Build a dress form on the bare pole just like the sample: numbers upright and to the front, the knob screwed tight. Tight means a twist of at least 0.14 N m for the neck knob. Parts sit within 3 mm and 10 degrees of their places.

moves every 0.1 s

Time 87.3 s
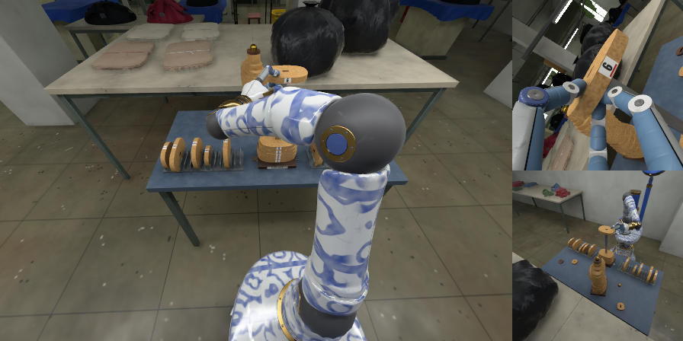C548 R513569403559494580507600502010t500478647i503506645m492506643e528537300 E493549

R500515501t500517492i487488490m512492492
R500520501t500506498i496495497m504497498
R500526500t500499500i501500500m499500500
R500535500t500499500i501500500m499501500
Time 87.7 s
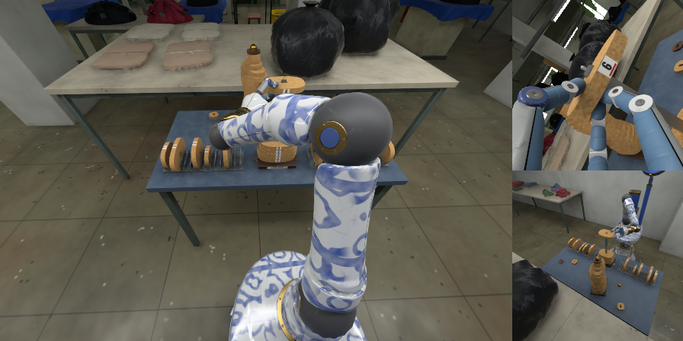C548 R513579403559494581507600502013t500476647i504507646m491507644e528539305 E493549

R501545501t500499500i502501500m499501500
R501550501t500499499m499501499
R501551501500501500500t500495499i507503499m494503500
R500551500t500491499i518507500m489505502
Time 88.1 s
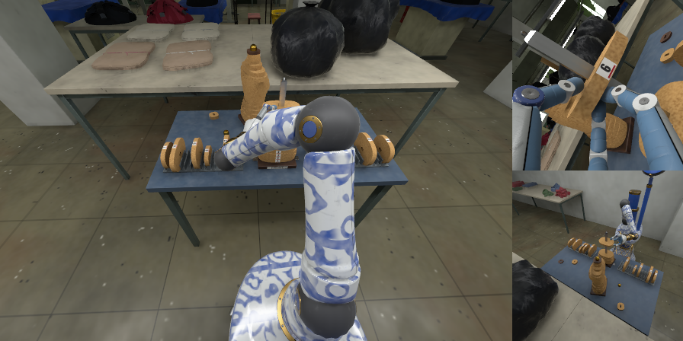C548 R513601403559494580507600502021t500472646i508509645m487509643e526547318 E493549

R500551500t500493500i520507500m489505503
R500548500t500499500i513504501m492504502
R500543501t500503500m495502501e495528527
R500531501t500505500
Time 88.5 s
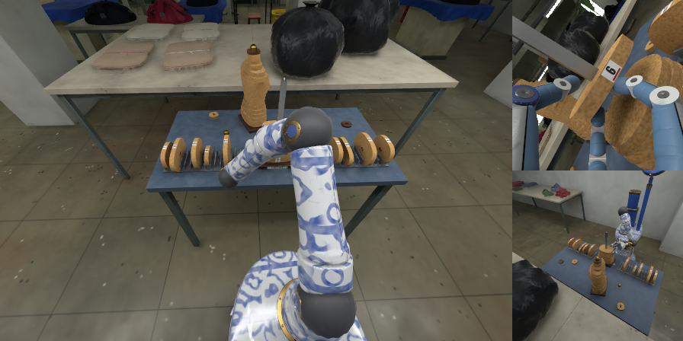C548 R513621403559494580507600502040t500470646i523514646m477513646e522560331 E493549

R500518500
R500507499
hold
hold
Rm500502501
